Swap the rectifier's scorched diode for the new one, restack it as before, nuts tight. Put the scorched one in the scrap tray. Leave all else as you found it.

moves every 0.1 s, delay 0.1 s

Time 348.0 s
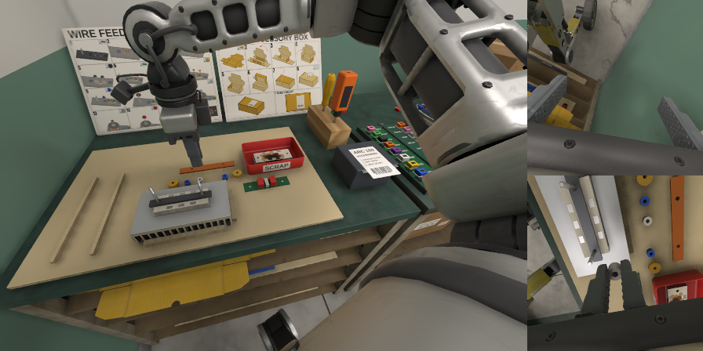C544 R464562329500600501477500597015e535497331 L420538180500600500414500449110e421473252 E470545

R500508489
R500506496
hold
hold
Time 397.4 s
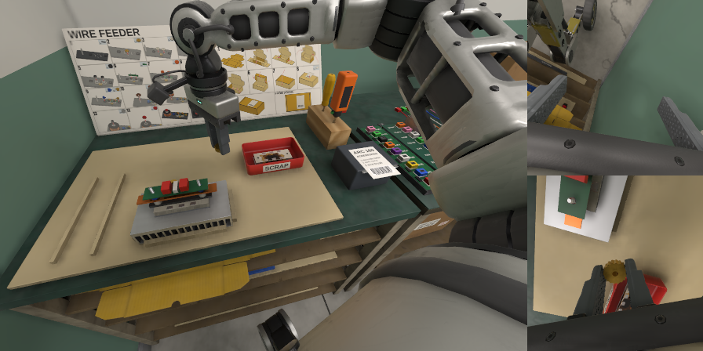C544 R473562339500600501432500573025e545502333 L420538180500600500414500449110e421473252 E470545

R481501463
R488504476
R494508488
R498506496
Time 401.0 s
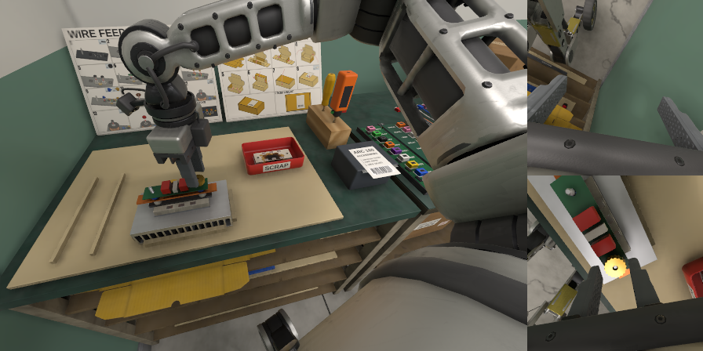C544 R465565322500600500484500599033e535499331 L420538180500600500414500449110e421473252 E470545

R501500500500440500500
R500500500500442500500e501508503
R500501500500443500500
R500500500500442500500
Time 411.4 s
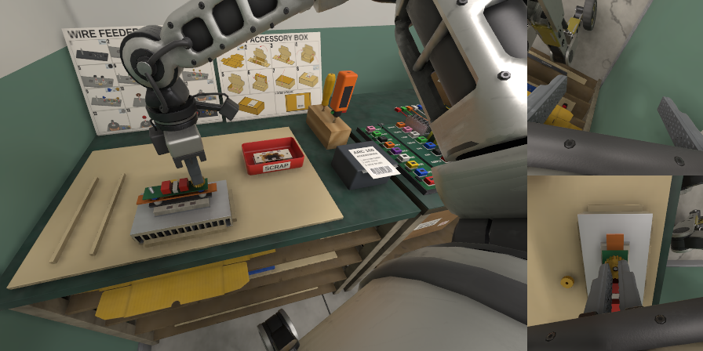C544 R465566322500600500543500410010e532485324 L420538180500600500414500449110e421473251 E470545

hold
hold
R500500500500475500500
R500500500500450500500
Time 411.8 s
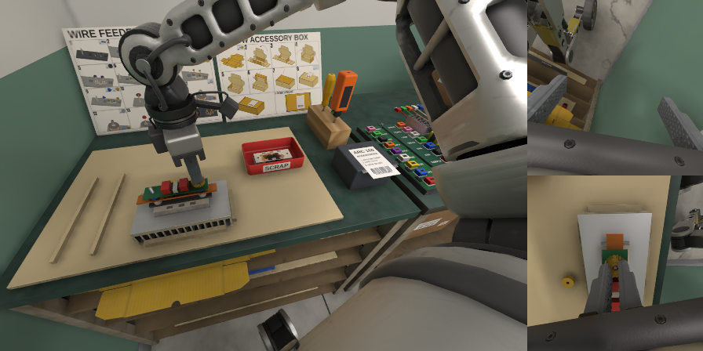C544 R465566322500600500542500409010e532485324 L420538180500600500414500449110e421473251 E470545

R500500501500440500500
R500500500500440500500
R500501500500439500500e503511506
R500501500500439500500
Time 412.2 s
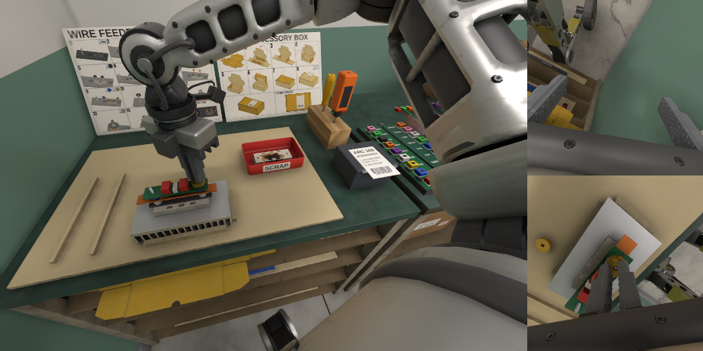C544 R465566322500600500597500478010e534492328 L420538180500600500414500449110e421473251 E470545

R500500500500439500500
R500500500500439500500
R500500500500439500500
R500500500500439500500e502509504
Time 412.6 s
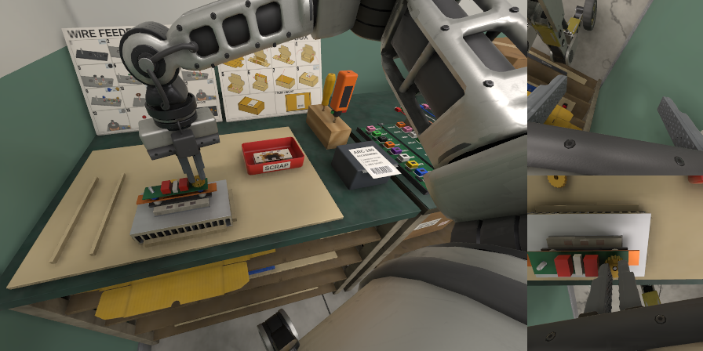C544 R465566323500600500578500562010e535497331 L420538180500600500414500449110e421473251 E470545

R500500500500439500500
R500500500500439500500
R500501500500439500500
R500500500500439500500e501508503
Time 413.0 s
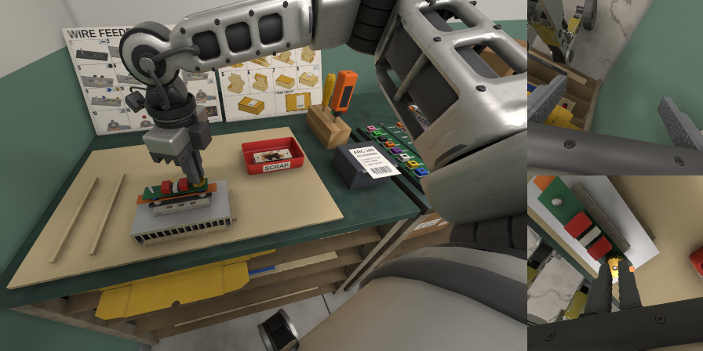C544 R465566323500600500511500599010e535500332 L420538180500600500414500449110e421473251 E470545

R500500500500439500500
R500500500500439500500
R500501500500439500500e500507502
R500500500500439500500
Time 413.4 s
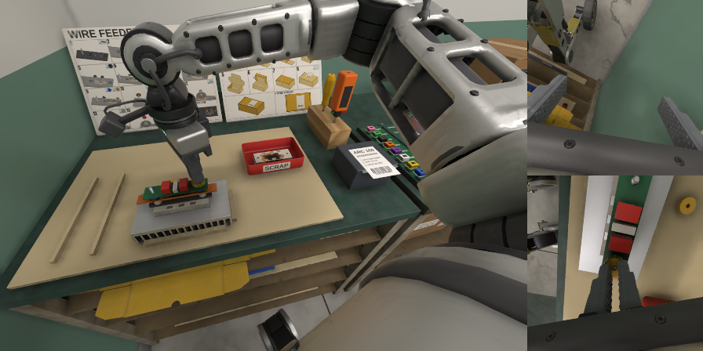C544 R465566323500600500429500571010e536505333 L420538180500600500414500449110e421473251 E470545

R500500500500439500500
R500500500500439500500
R500501500500439500500
R500500500500439500500e499505501
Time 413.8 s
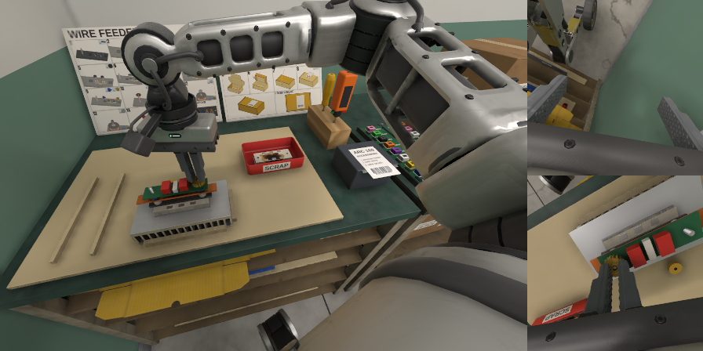C544 R465566323500600500402500478010e536509335 L420538180500600500414500449110e421473251 E470545

R500500500500439500500
R500499500500439500500
R500500500500439500500
R500501500500443500500e498502500
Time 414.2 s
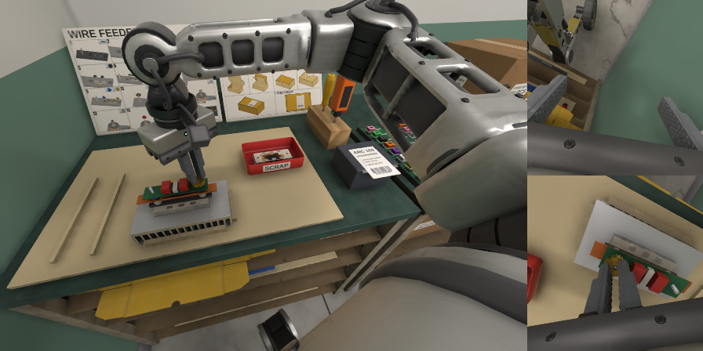C544 R465566323500600500456500410010e536512335 L420538180500600500414500449110e421473251 E470545

R500504500501464500500
R500507499501490500500
R500506500500522500500
R500505500499548500500
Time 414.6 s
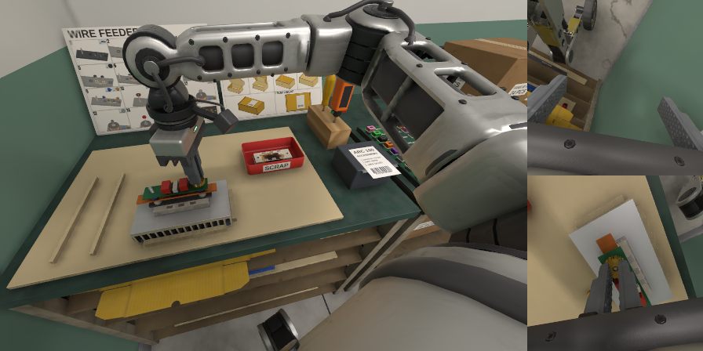C544 R465567323500600501497501400009e536512335 L420538180500600500414500449110e421473252 E470545

R500505500499560500500
R500505500500562500500
R500505500500562500500e499495499
R500505500499562500500e500495499
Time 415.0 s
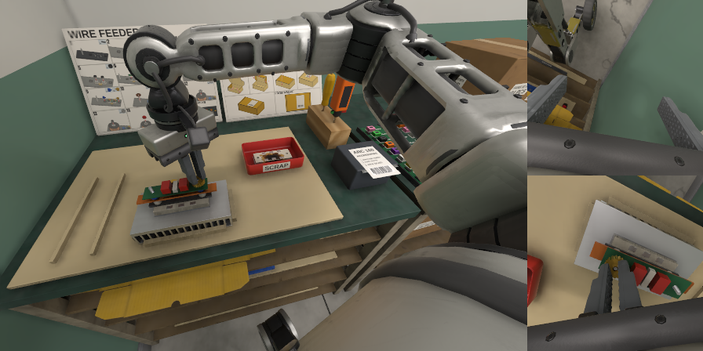C544 R465567323500600500428500430010e536510335 L420538180500600500414500449110e421473252 E470545

R500505500499563500500e499493498
R499505500500563500500
R499505500500562500500
R499505500500562500500
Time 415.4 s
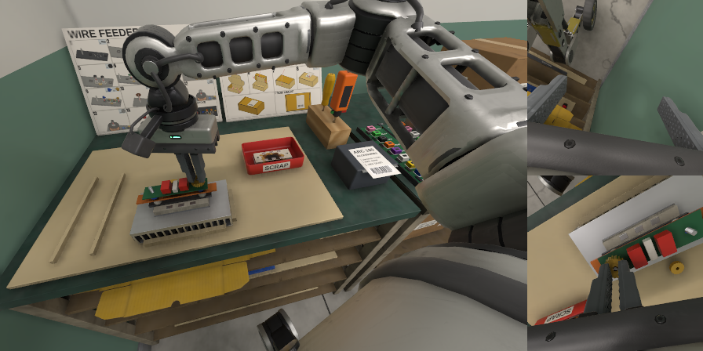C544 R465567323500600500403500524010e535506334 L420538180500600500414500449110e421473252 E470545

R499505500500563500500
R499505500500563500500
R499505500500562500500e500492498
R499505500500562500500e499490497
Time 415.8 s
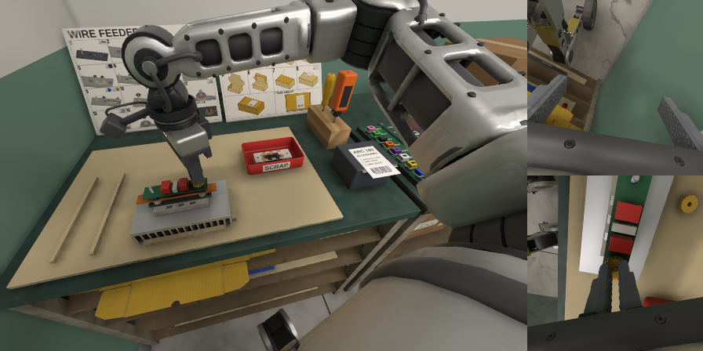C544 R465567323500600500448500586010e535505334 L420538180500600500414500449110e421473252 E470545

R499505500500562500500e499491497
R499505501500563500500e499492497
R499505501500563500500e498492497
R500505501500562500500e498492497
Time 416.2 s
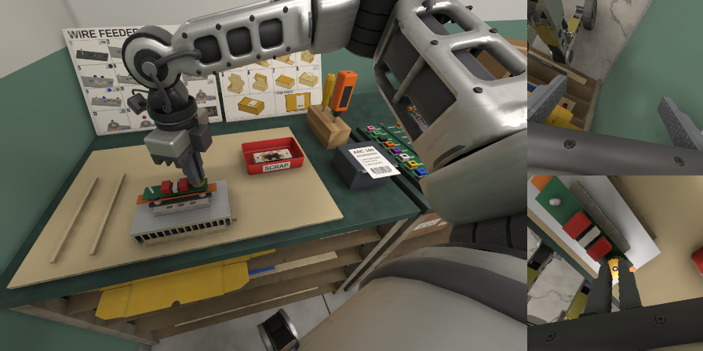C544 R465567323500600500534500594010e535500332 L420538180500600500414500449110e421473252 E470545

R500505501500562500500e498491496
R500505501500563500500
R500505501500563500500
R500505501500562500500
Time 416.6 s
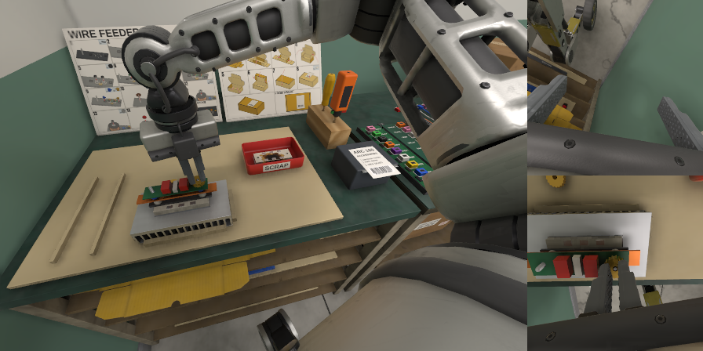C544 R465567323500600500595500532010e535496330 L420538180500600500414500449110e421473252 E470545

R500505501500562500500
R500505501500563500500e496487493
R500505501500563500500e495486492
R500505501500558500500e495487492
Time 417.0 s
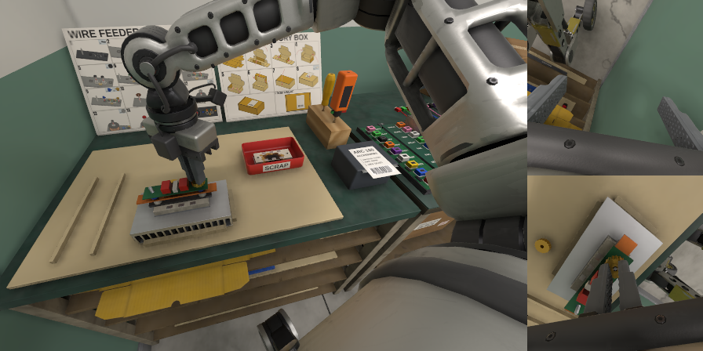C544 R464567323500600500577500436010e533490327 L420538180500600500414500449110e421473252 E470545

R501501500500537500500e498492495
R501498500500515500500
hold
R499498500
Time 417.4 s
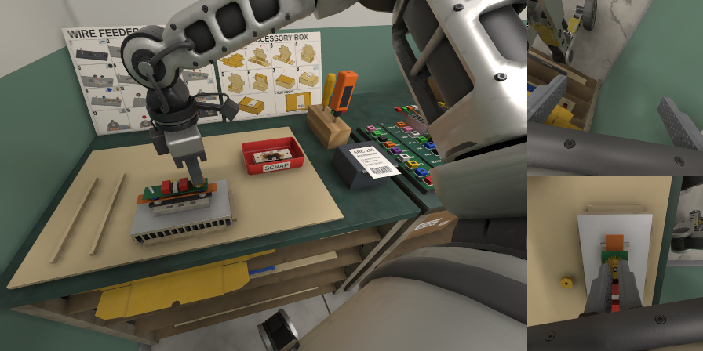C544 R465566322500600500543500410010e533487325 L420538180500600500414500449110e421473251 E470545

hold
hold
R500500500500476500500
R500500500500451500500
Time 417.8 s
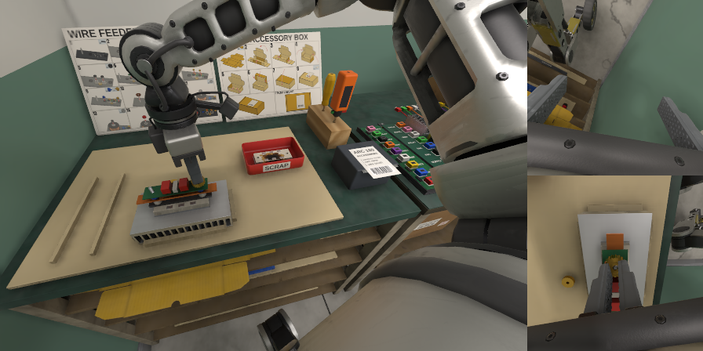C544 R465566322500600500546500411010e533488326 L420538180500600500414500449110e421473252 E470545

R501500501500440500500
R500500501500439500500
R500501500500439500500
R500501500500439500500e501510505
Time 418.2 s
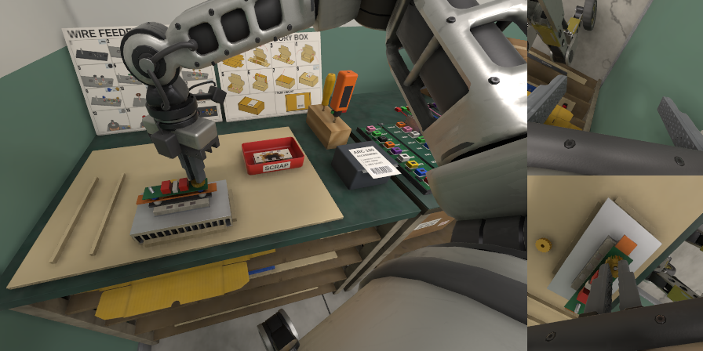C544 R465566323500600500597500478010e534495330 L420538180500600500414500449110e421473251 E470545

R500500500500439500500
R500500500500439500500
R500500500500439500500
R500500500500439500500
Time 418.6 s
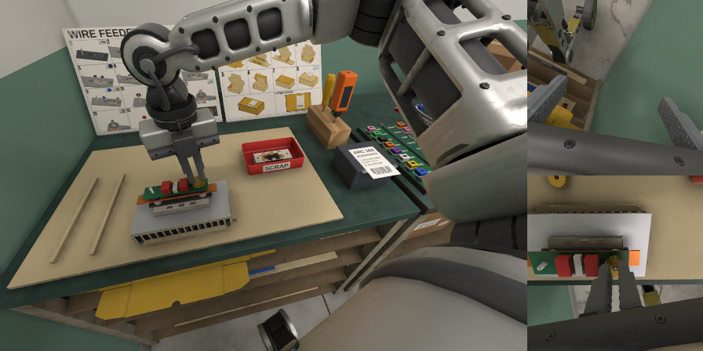C544 R465566323500600500585500553010e535498331 L420538180500600500414500449110e421473251 E470545

R500500500500439500500e501508503
R500500500500439500500
R500500500500439500500
R500501500500439500500
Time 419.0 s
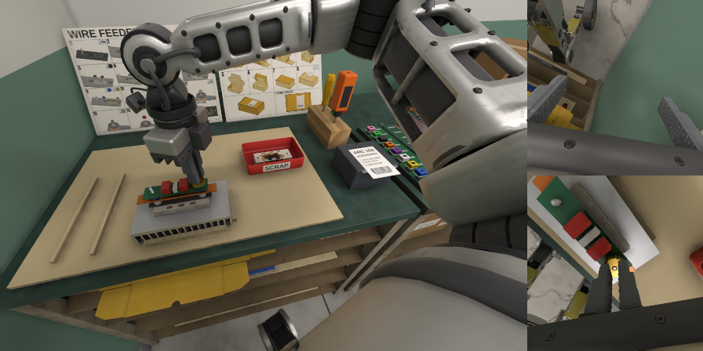C544 R465566323500600500500500600010e535503333 L420538180500600500414500449110e421473251 E470545

R500501500500439500500e501507502
R500500499500439500500
R500500500500439500500
R500500500500439500500
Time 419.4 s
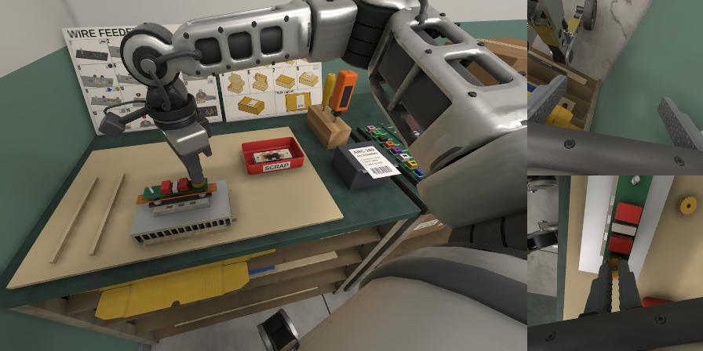C544 R465566322500600500422500563010e535506334 L420538180500600500414500449110e421473252 E470545

R500500500500439500500e502506502
R500500500500439500500
R500500500500439500500
R500500500500439500500e500505501
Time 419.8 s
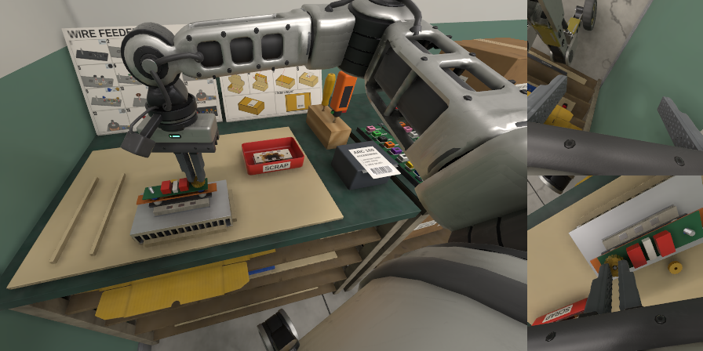C544 R465566322500600500402500478010e536510335 L420538180500600500414500449110e421473252 E470545

R500500500500439500500
R500500500500439499500
R500501500500439500500
R500501500500443500500
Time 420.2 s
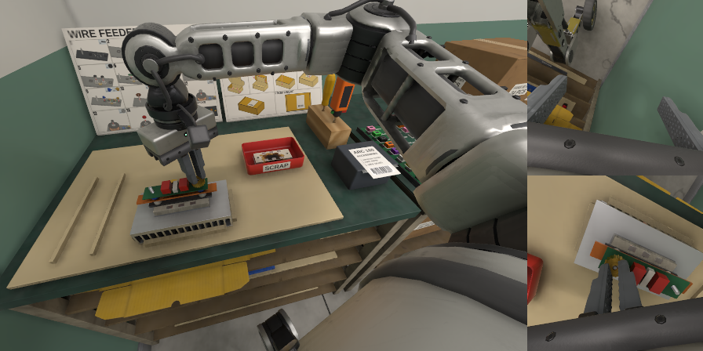C544 R465566323500600500456500410010e536512335 L420538180500600500414500449110e421473251 E470545

R500504500500464500500e499501500
R500506500500490500500e499500500
R500505500500522500500e500499500
R500505500500548500500
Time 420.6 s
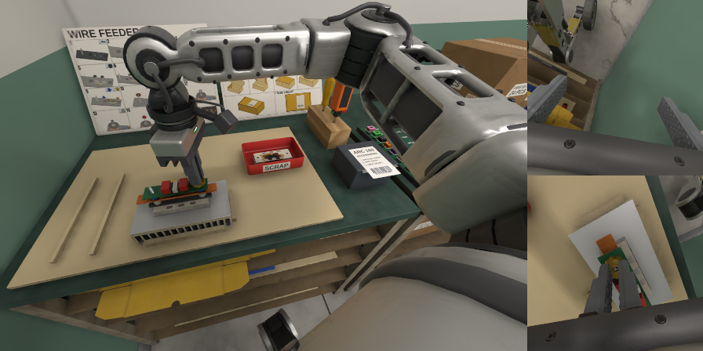C544 R465567323500600500493500400010e536513336 L420538180500600500414500449110e421473252 E470545

R500505500500560500500
R500505500500562500500
R500505500500562500500
R500505500499562500500e500495499
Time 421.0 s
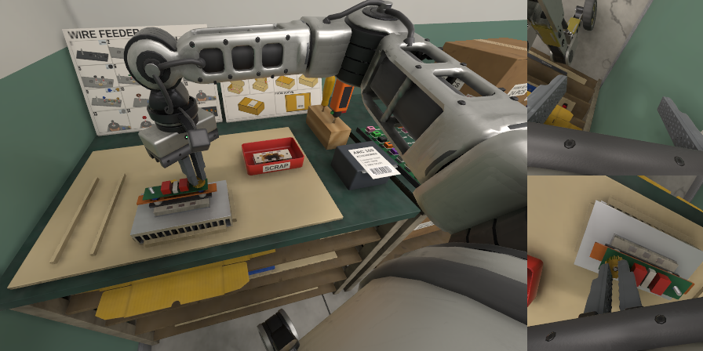C544 R465567323500600500428500430010e536512335 L420538180500600500414500449110e421473252 E470545

R499505500499563500500e499492498
R500505500500563500500
R500505500500562500500
R500505500500562500500
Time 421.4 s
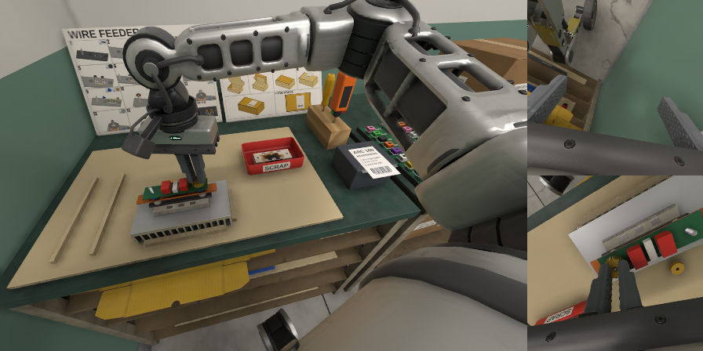C544 R465567323500600500403500524010e536508334 L420538180500600500414500449110e421473252 E470545

R500505500500563500500
R500505500500563500500e499493498
R500505500500562500500e499492498
R500505501500562500500e499493498
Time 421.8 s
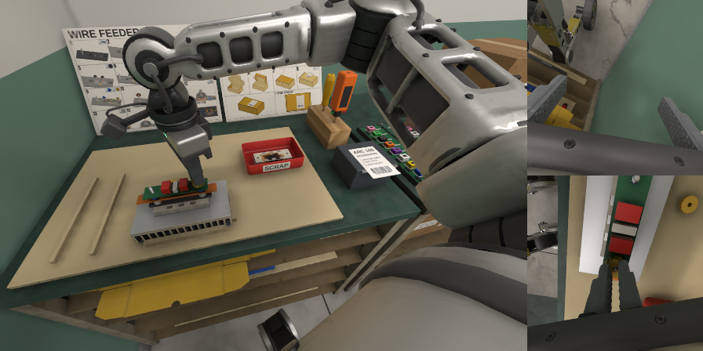C544 R465567323500600500458500591010e535505334 L420538180500600500414500449110e421473252 E470545

R500505501500563500500e499494498
R500505501500563500500e498492497
R500505501500562500500
R500505500500562500500
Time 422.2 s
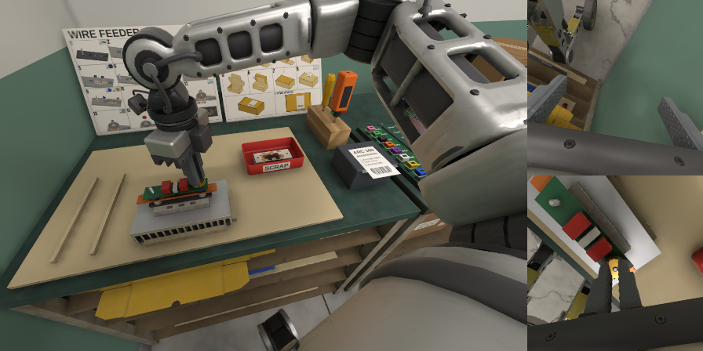C544 R465567323500600500535500594009e535502333 L420538180500600500414500449110e421473252 E470545

R500505500500563500500
R500505500500563500500
R500505500500562500500e497491496
R500505500500562500500e497489495
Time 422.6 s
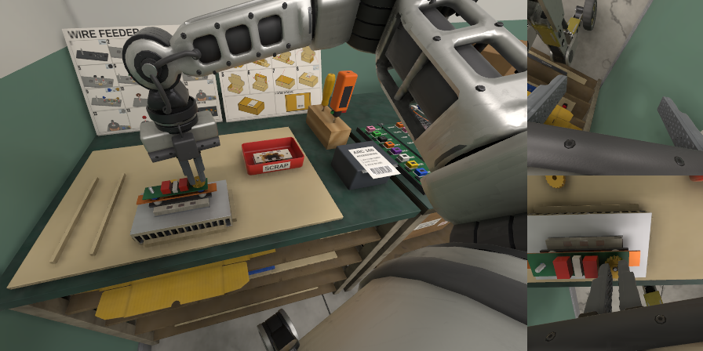C544 R465567323500600500595500531010e535499332 L420538180500600500414500449110e421473252 E470545

R500505500500562500500e497489495
R500505500499563500500e497488494
R500505500499563500500e496489494
R500505500500558500500
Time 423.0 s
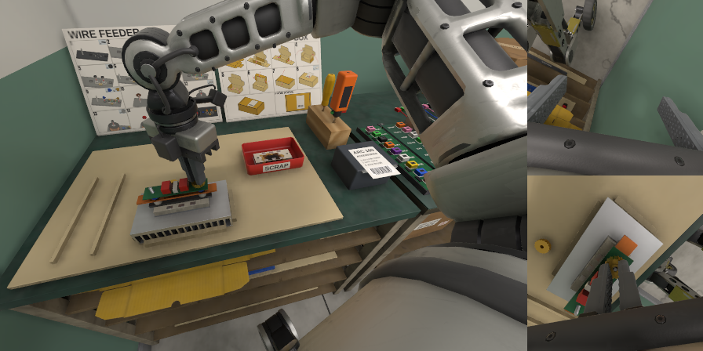C544 R465567323500600500577500436010e533492328 L420538180500600500414500449110e421473252 E470545

R500501500500537500500
R500498500500511500500
R500497500500481500500
R500498500500456500500
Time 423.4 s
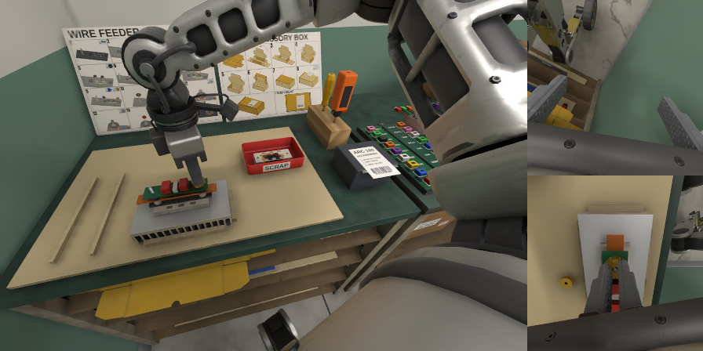C544 R465567322500600500548500412010e534491327 L420538180500600500414500449110e421473251 E470545

R500500500500445500500
R500500500500442500500
R500500500500442500500
R500501500500442500500
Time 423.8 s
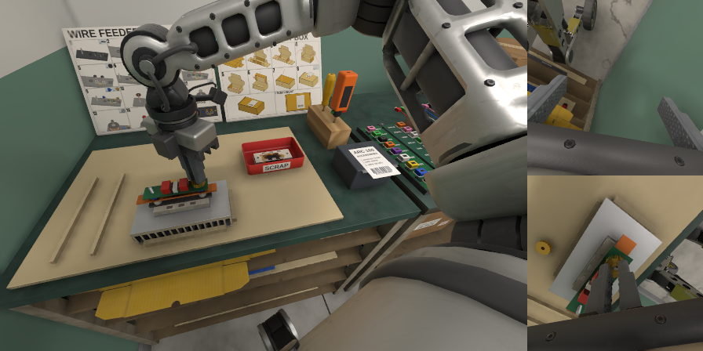C544 R465566322500600500593500463010e534495330 L420538180500600500414500449110e421473251 E470545

R500501500500442500500e501508503
R500500500500442500500
R500499500500442500500
R500500500500442500500
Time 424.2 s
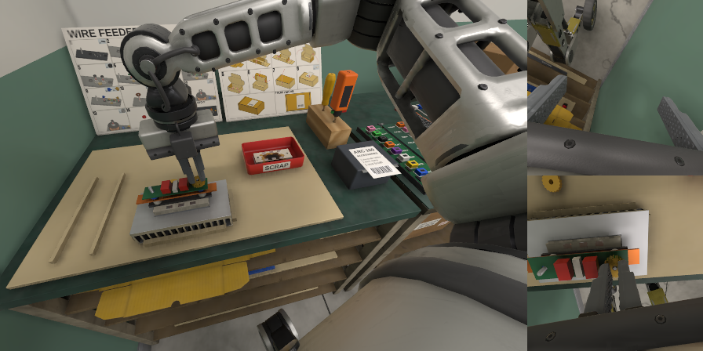C544 R465566322500600500589500546010e535499331 L420538180500600500414500449110e421473252 E470545

R500500500500442500500
R500501500500442500524e501507503
R500501500500441500500
R500500500500440500500
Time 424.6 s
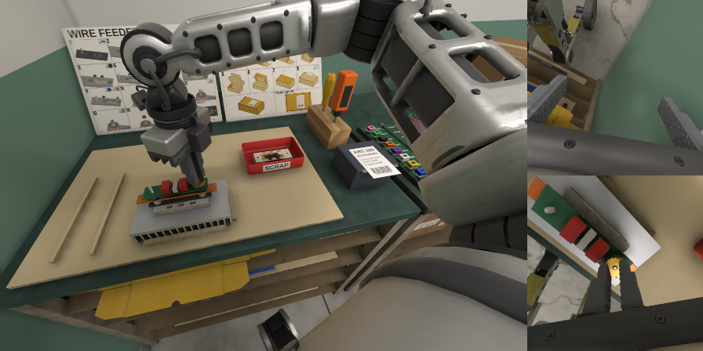C544 R465566323500600500524500597027e535503333 L420538180500600500414500449110e421473251 E470545

R500500500500439500500
R500500500500443500500
R500500500500464500500
R500500500500486500500e499498499
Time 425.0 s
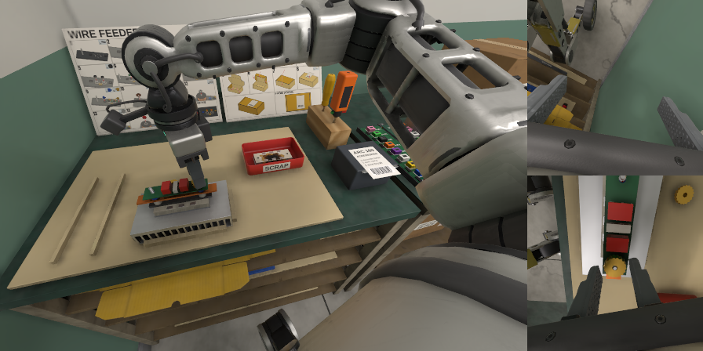C544 R465567322500600500436500577034e536508334 L420538180500600500414500449110e421473251 E470545

R500500500
hold
hold
R500502500
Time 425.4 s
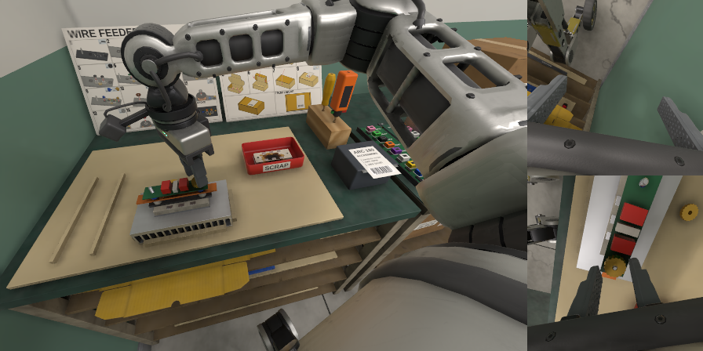C544 R465566322500600500432500573034e536506334 L420538180500600500414500449110e421473251 E470545

R499505500
R500507500
R500508500
R500506500
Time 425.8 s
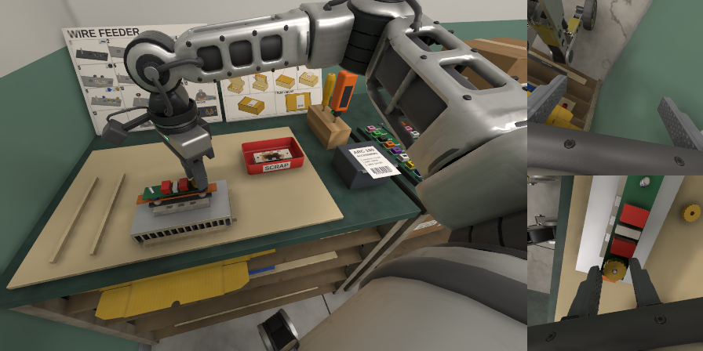C544 R465568322500600500432500573034e535507334 L420538180500600500414500449110e421473251 E470545

R500504500500500500467
hold
hold
hold
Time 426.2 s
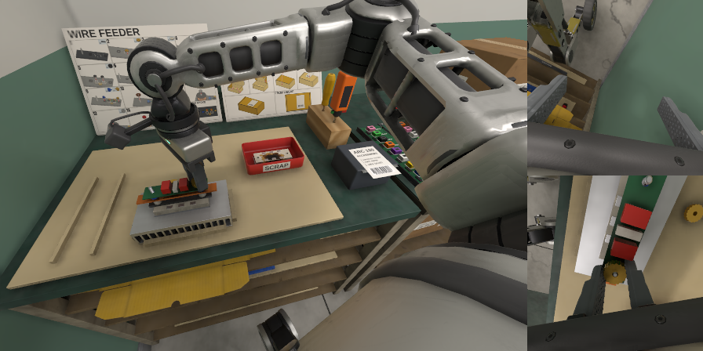C544 R465570322500600500432500573025e535508334 L420538180500600500414500449110e421473252 E470545

R500501500
R500505500
R500508500500503500500
R500509500500520500500
R500509500500537500500
R500509500499546500500
R500509500499548500500
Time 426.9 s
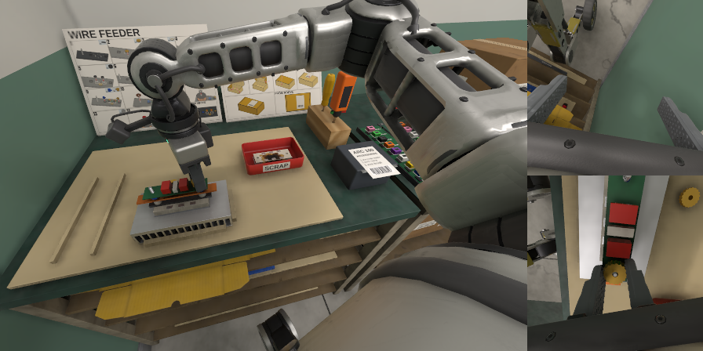C544 R464570323500600501453499588025e535508335 L420538180500600500414500449110e421473252 E470545

R500509500499549500500e498497499
R500508500500546499500e497494498
R500503500500529499500
R500499500500511500510
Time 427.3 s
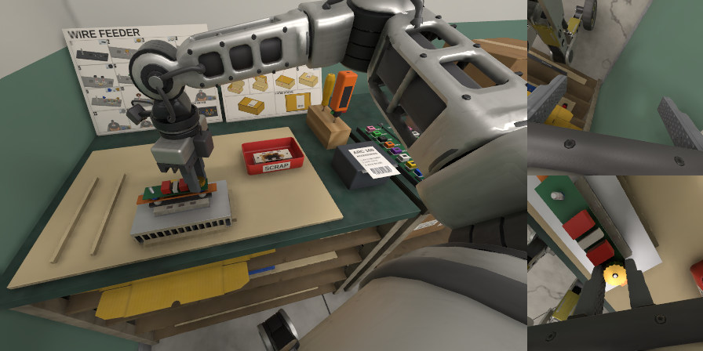C544 R464570323500600500520500598025e535506334 L420538180500600500414500449110e421473252 E470545

R500498500500503500509
hold
hold
R500500500500497500500
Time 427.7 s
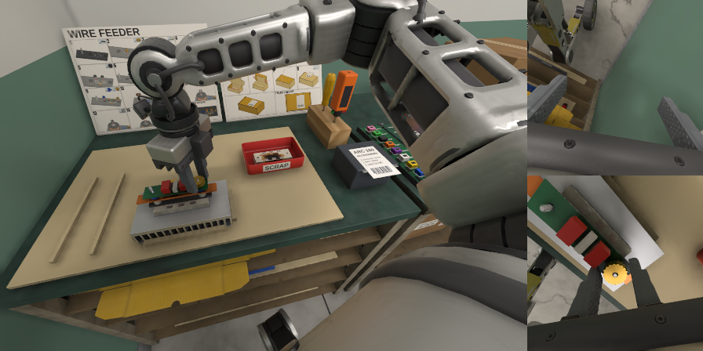C544 R465570322500600500529500596034e535505333 L420538180500600500414500449110e421473252 E470545

R500500500500481500500
R500500500500463500500
R500500500500454500500
R500500500500453500500
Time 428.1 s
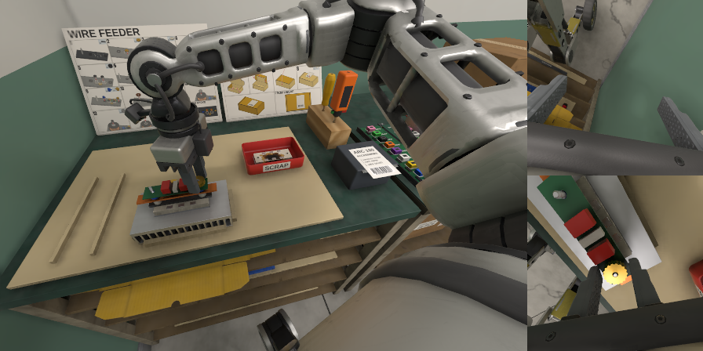C544 R464570322500600500494500600034e535507334 L420538180500600500414500449110e421473251 E470545

R500500500500453500500
R500500500500456500467e501503501
R500500500500472500500
R500500500500489500500
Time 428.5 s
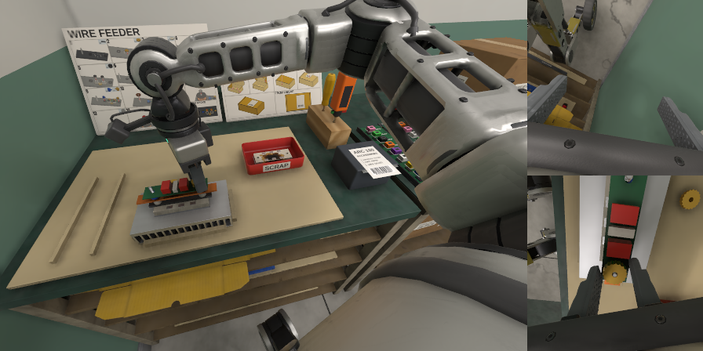C544 R465570322500600500439500579032e535509334 L420538180500600500414500449110e421473251 E470545

hold
R500501501
R500505501
R500509501500503500500
